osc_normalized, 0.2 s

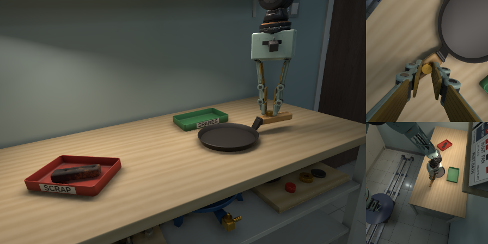R 774 389 887, 0 0 -100, 80 60 0, 22. Camera 241 927 1115, 87 -35 -34, -40 -91 -8

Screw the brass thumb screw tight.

[0.000, 0.000, 0.000, -0.001, 0.000, -0.487, 0.86]
